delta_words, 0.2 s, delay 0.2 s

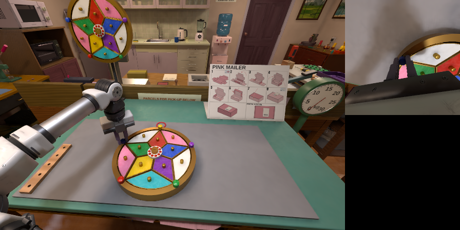R -205 419 419, -1 100 0, 87 0 50, 18. Base. Head 4 35. Camera 1341, 0 57 82, 100 0 0

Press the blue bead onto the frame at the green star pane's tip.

R down 18 close 18
